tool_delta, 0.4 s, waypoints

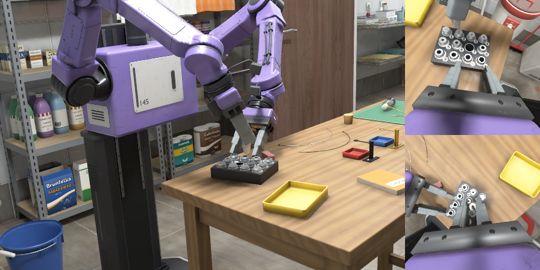R 81 304 1063, 41 91 4, 13 -1 -99, 20. L 81 373 1156, -38 69 -62, -85 0 52, 51. Camera 405, -2 27 96, 100 7 0

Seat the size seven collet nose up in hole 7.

R480465513505499489492 L498500502500500499501
